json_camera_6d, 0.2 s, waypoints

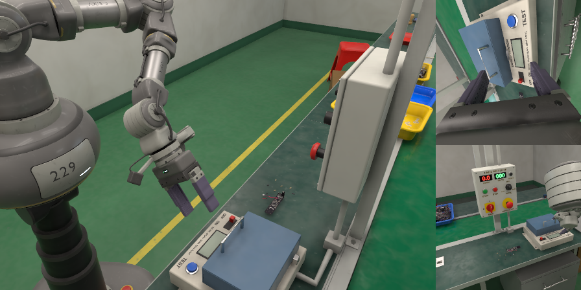R -42 136 741, 50 85 15, -65 25 71, 80. Camera 661, 0 -84 -55
{"arm": {"position": [-0.042, 0.136, 0.741], "rotation": [-0.570, 0.454, -0.684, -0.654, 0.252, 0.713], "gripper": 0.080}}

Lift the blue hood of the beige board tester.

{"arm": {"position": [-0.037, 0.146, 0.742], "rotation": [-0.550, 0.456, -0.700, -0.660, 0.277, 0.699], "gripper": 0.080}}
